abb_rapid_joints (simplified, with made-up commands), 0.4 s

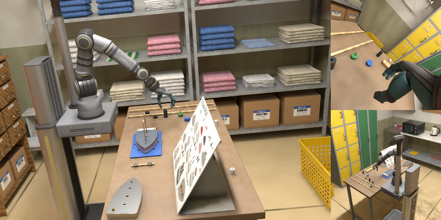R joints 65 14 58 129 -28 9 16, 468 -31 123, -1 3 -100, 100 0 -1, 42, tips 13 12 104, 20 67 105, 5 67 105. Torso joints 577. Base. Camera 505 -1649 728, -2 93 -36, 100 -1 -9
MoveAbsJ [64.6,13.8,58.3,128.6,-28.2,9.0,16.3], v10, fine, tool0;
g_MoveTo 42.1;
Set_thumb [12.9,12.0,104.3];
Set_index [19.8,66.7,105.5];
Set_middle [5.5,66.6,105.1];
Set_torso [576.6];
Set_base [0.0,0.0,0.0];

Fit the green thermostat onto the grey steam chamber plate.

MoveAbsJ [9.6,21.0,16.6,119.2,-66.7,8.1,67.6], v600, fine, tool0;
Set_thumb [13.1,11.7,104.3];
Set_index [19.8,67.1,105.5];
Set_middle [5.5,67.1,105.1];
Set_base [0.3,0.0,0.0];
